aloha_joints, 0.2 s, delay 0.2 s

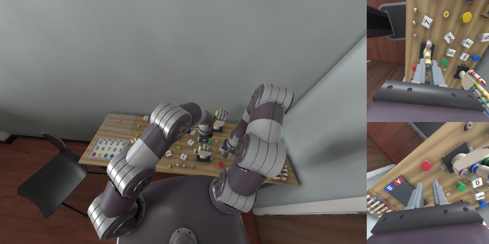R joints 32 22 36 118 -1 4 8, 284 -329 163, -1 0 -100, 63 78 0, 26. L joints -51 43 10 85 -1 43 -53, 351 -174 245, 0 1 -100, 97 -25 0, 16. Torso joints 813. Base. Camera 16 -14 902, 60 -9 -79, -15 -99 0
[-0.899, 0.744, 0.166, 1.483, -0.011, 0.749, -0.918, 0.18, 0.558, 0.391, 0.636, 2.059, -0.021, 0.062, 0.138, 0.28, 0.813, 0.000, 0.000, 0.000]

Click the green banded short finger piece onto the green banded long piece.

[-0.908, 0.809, 0.190, 1.450, -0.013, 0.687, -0.898, 0.00, 0.558, 0.390, 0.636, 2.060, -0.023, 0.061, 0.141, 0.28, 0.813, 0.000, 0.000, 0.000]
